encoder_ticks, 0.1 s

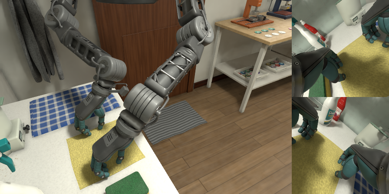R joints 55 -9 -81 54 17 -90 104, 569 73 925, 0 0 -100, 78 -62 0, 26, tips 15 26 125, 21 67 125, 4 67 125, -12 68 122. L joints 44 22 -38 56 62 -56 -39, 674 193 929, 0 0 -100, -68 73 0, 26, tips 15 -26 124, 21 -68 125, 4 -67 125, -12 -68 122. Torso joints 501. Base. Camera 937 403 1407, -75 -27 -61, -31 95 -4
2668,1945,1131,2659,2241,1027,3236,26,15,26,125,21,67,125,4,67,125,-12,68,122,2549,2297,1615,2680,2755,1412,1601,26,15,-26,124,21,-68,125,4,-67,125,-12,-68,122,501,0,0,2048

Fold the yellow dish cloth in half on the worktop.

2674,1947,1115,2657,2257,1034,3245,27,15,26,124,21,67,125,4,68,125,-12,68,122,2546,2296,1615,2678,2755,1416,1599,26,15,-26,124,21,-68,125,4,-68,125,-12,-68,122,500,0,0,2048
